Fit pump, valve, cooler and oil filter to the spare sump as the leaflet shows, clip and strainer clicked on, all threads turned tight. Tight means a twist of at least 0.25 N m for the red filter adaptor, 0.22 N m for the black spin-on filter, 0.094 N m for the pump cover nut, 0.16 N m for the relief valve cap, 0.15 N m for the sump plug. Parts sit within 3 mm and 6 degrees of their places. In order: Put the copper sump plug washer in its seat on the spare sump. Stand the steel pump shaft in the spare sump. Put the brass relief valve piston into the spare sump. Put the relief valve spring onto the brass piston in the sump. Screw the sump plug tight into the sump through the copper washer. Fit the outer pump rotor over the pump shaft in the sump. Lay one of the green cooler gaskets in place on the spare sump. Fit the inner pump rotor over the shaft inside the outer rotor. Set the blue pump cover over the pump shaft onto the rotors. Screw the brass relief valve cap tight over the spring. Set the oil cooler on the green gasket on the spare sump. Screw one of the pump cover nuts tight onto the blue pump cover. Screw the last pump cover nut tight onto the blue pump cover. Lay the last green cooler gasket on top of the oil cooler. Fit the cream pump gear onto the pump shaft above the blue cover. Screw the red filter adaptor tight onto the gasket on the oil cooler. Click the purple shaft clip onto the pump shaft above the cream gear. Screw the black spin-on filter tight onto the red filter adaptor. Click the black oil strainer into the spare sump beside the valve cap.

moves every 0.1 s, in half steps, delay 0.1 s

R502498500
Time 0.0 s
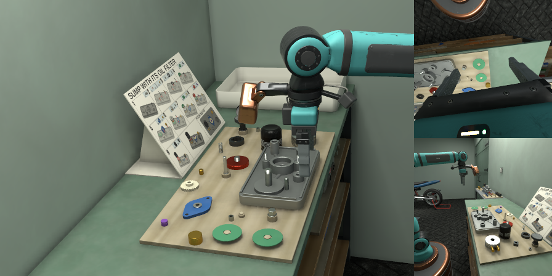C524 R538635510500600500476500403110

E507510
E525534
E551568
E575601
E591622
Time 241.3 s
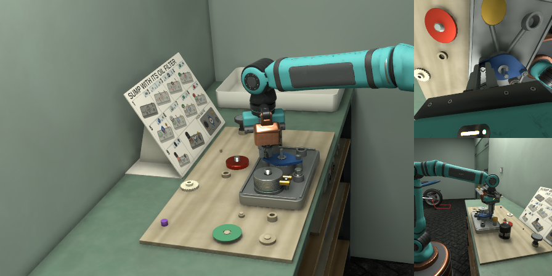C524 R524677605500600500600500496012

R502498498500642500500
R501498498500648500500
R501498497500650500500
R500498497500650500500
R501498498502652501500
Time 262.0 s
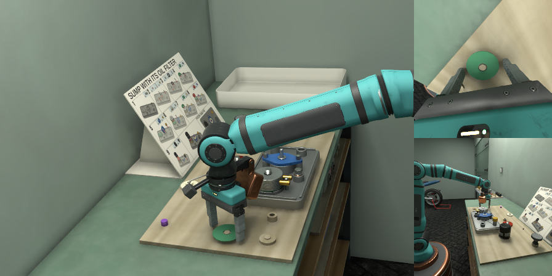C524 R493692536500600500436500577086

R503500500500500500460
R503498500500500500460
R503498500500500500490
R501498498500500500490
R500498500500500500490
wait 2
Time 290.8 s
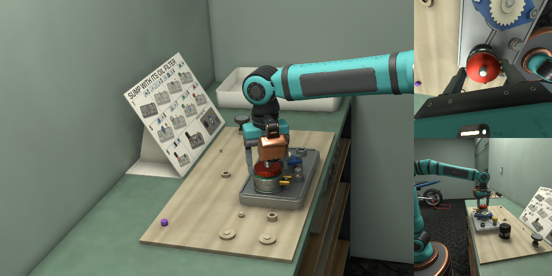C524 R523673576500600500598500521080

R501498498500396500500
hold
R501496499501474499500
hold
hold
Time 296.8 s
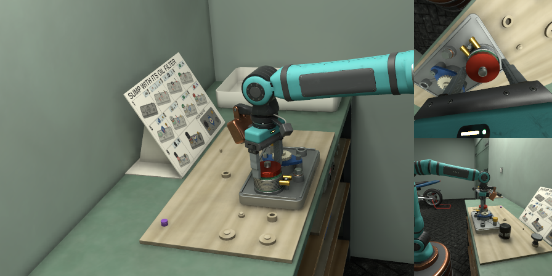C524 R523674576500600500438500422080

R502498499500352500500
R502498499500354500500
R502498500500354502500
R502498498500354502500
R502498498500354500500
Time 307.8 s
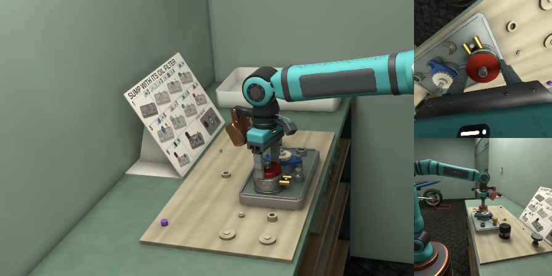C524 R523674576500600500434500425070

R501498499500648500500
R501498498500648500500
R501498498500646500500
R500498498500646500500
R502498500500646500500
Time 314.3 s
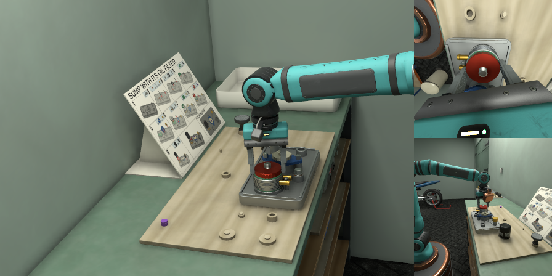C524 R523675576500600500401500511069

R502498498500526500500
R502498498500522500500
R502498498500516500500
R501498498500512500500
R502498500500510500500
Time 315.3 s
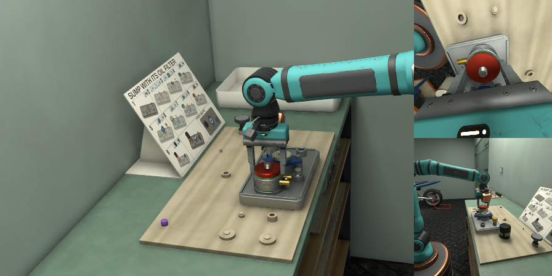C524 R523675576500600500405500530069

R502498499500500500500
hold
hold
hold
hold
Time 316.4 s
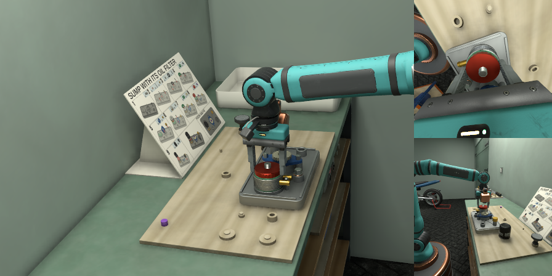C524 R523675576500600500409500542069

hold
R502498499
hold
R502498499500504500510
R502498499500504500509
hold
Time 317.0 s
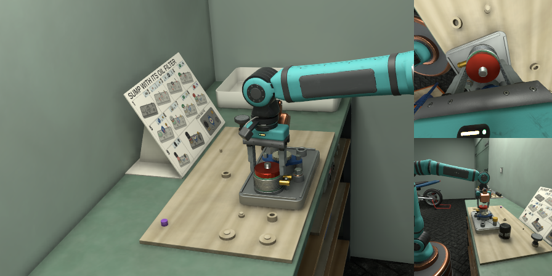C524 R523675576500600500410500544070

hold
R502494499
R502478499
R499458498
R485440492500498500500
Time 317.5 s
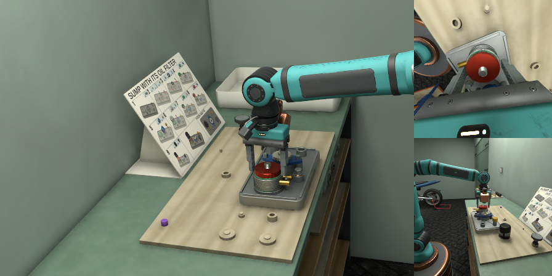C524 R523674576500600500411500546078

R463432485
R425444473500496500500
R392466463500494500500
R365484454500492500500
R351496451500490500460
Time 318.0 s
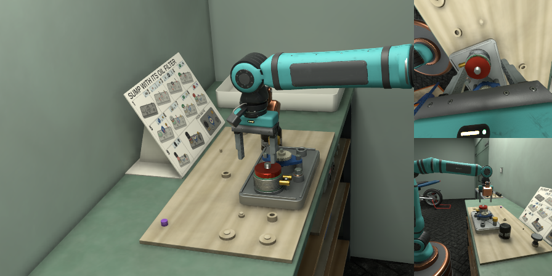C524 R514664573500600500410500544078

R346498447501490502460
R346500448499488503460
R345504446499488503477
R345510449498488501500
R350526449498488501500
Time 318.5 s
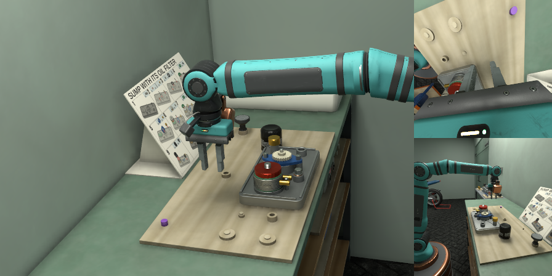C524 R485663564500600501407500538032

R359544452500490500500
R380564459501492502500
R408576467501492502500
R438580479
R464576487
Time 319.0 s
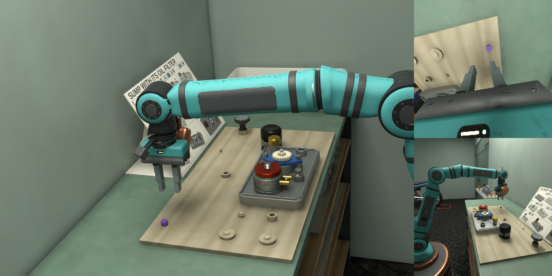C524 R459672555501600501405500532032

R483564493498498501500
R493548498
R499530498
hold
hold
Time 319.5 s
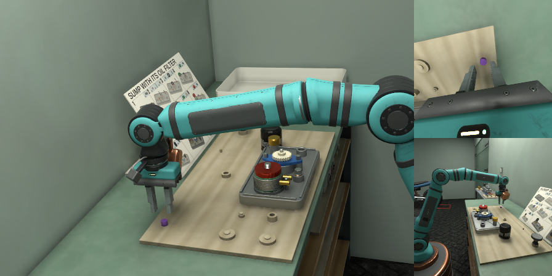C524 R454685553500600500405500530032

hold
hold
R503512501
R503528503
R503540503
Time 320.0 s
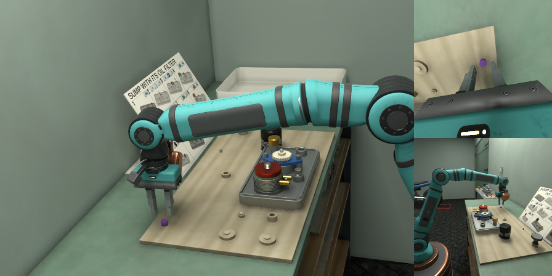C524 R454686553500600500405500530032

R503540501
R502530499
R502520499
hold
R502504499501500502468
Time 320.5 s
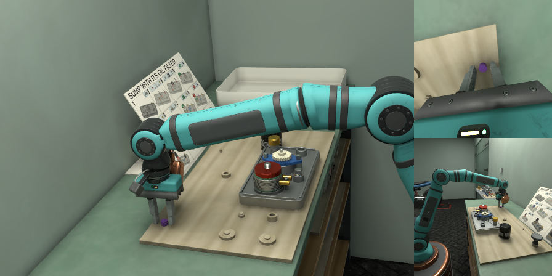C524 R454693554500600500405500530032

hold
R502498499
hold
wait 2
R503476501
R508452504
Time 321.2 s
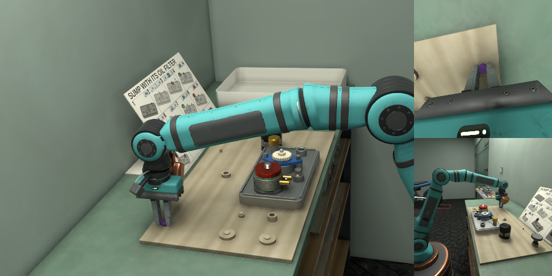C524 R454694554500600500405500530017

R523422514
R545404524
R576396543
R606400559
R631418572
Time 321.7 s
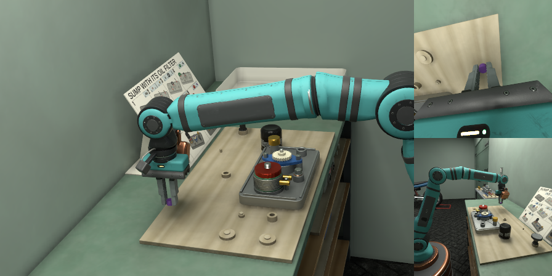C524 R461679558499600500405499530017

R645436583
R652452585
R655466588501500497500
R659476589
R659484589
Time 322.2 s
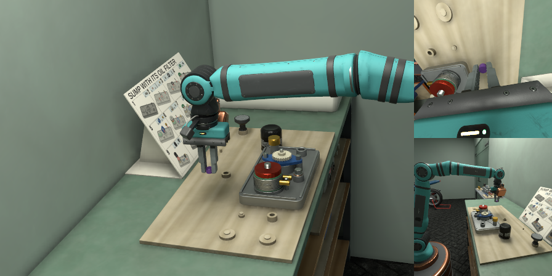C524 R485668572499600500405499530017

R659490589
R659494589
R651498583
R639498578
R619498568
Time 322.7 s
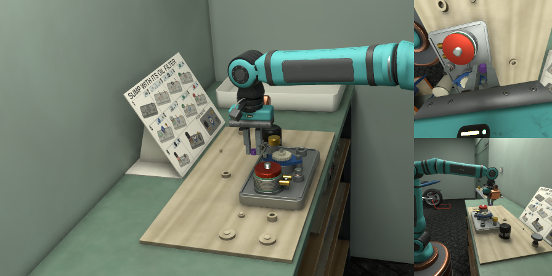C524 R515667589500600499405500530017

R599500555
R573504540
R550510526
hold
R514506504
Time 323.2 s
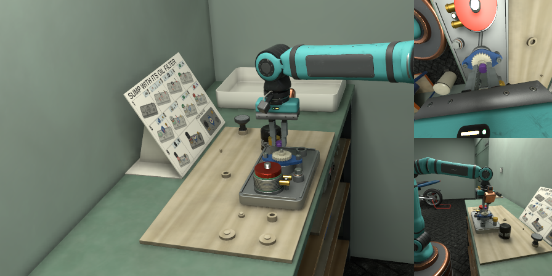C524 R534668600500600500404500530017

R504502501
hold
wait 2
R501498497
R501500497
R503502497501500502500
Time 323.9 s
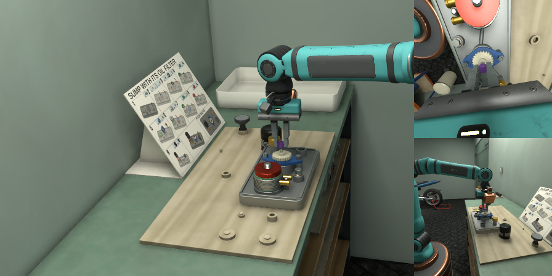C524 R535668601500600500405500530017

R503506497
R503508497
R501510497
R499512498
R499512498
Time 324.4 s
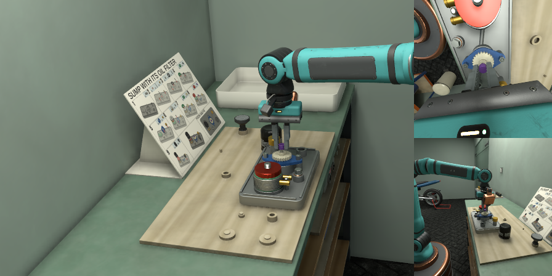C524 R535670601499600500404499530017

R501512497
hold
hold
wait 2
R502506499
R502510499
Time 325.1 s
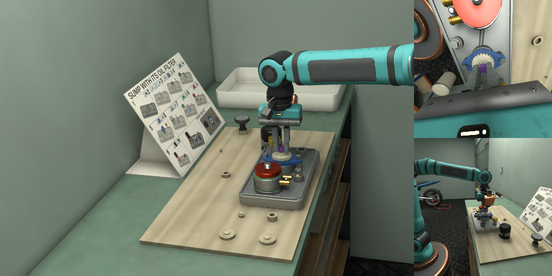C524 R535672601499600500404499530017

R502514499
R501520497
R501524497
R501526497
R502526499
hold
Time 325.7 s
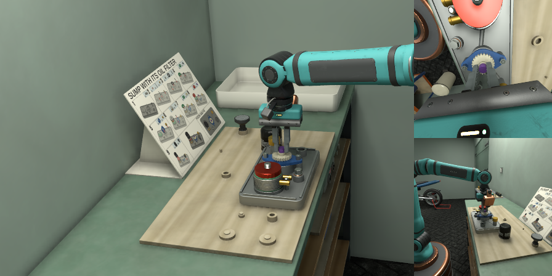C524 R535672600499600501404499530017

hold
hold
hold
R502514499
R502504499
R502496499
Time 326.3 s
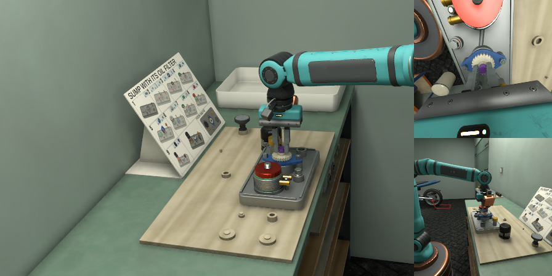C524 R535673601499600501404499530017

R502492499
R502490499
hold
hold
hold
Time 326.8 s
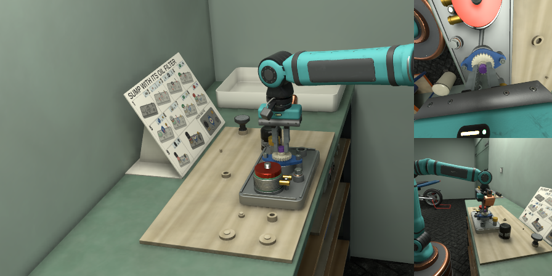C524 R535672601499600500404499530017

R501496497
hold
hold
hold
R501498497
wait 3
R501496497500500500510
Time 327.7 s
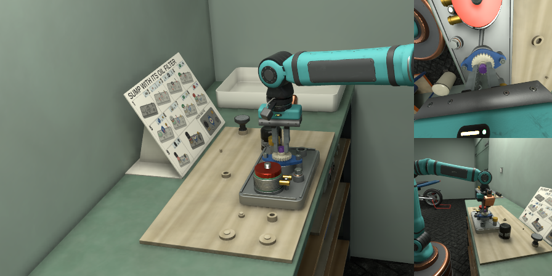C524 R535672601499600500404499530017

hold
hold
R502498499
R502494499
R503474501500496500500
R502456512500488500500
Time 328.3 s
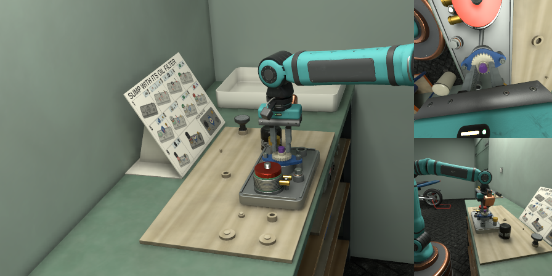C524 R535672601500600500404500530027

R500456546500464500500
R497468584500438500500
R495486614500410500500
R496494630500388500540
R497496634500374500540
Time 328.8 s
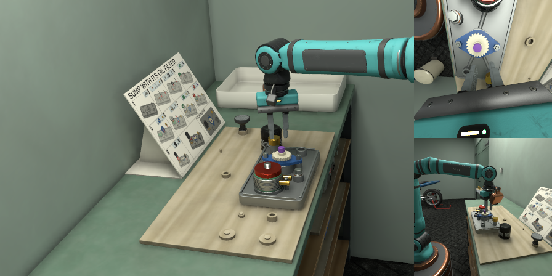C524 R535666611500600500400500504027

R499496635502368500540
R497496632502372501540
R498498626502380501540
R497502615502400501540
R498508598501420501532
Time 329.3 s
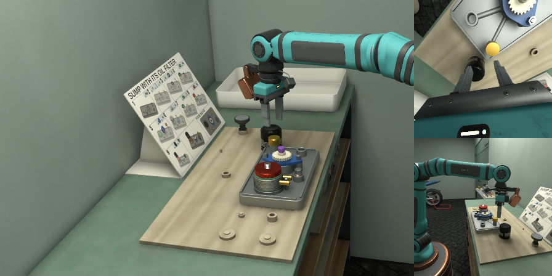C524 R534666639500600499435500424059

R500516567502448499500
R500522539502468499500
R501518515
hold
R502504499
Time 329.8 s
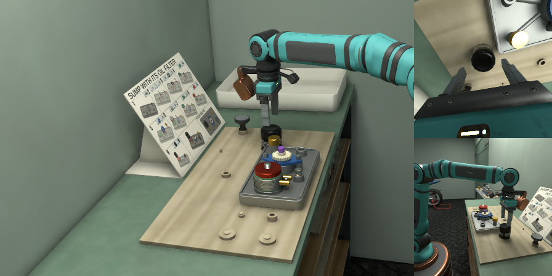C524 R533669650500600500461500408080

hold
hold
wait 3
R501516497
R500534496
R500552496
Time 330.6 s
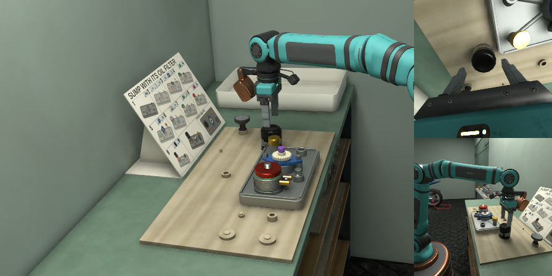C524 R533670650500600500462500408080

R500558496
R501552497
R501544497
R501530497
R501520497
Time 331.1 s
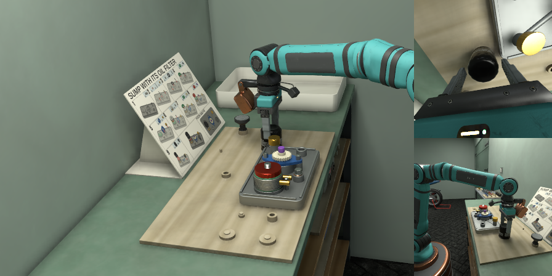C524 R533681650500600500462500408080

hold
R501504497500498500460
R502500499500498500460
R502498499500500500460
R502498499500500500490
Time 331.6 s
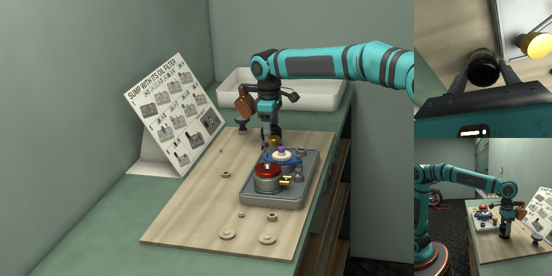C524 R533684650500600500462500408068

R501498497500500500490
R501498497500500500490
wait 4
R501476497500492500500
R502452495500482500500
R501416487501462502500
R499390475501440502500
R494372449501410502500
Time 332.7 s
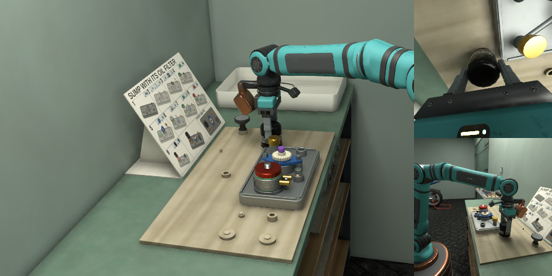C524 R533679650500600500469500405066

R490370424500386500500
R488384395500370500500
R485408377500362500500
R485438365500358500500
R482462359500358500500
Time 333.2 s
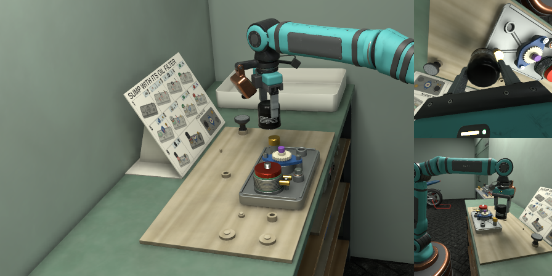C524 R531658638500600500531500405066

R482478355500358500500
R482488351499358499500
R482494348499356498500
R481498345499358498500
R482498344498370500500
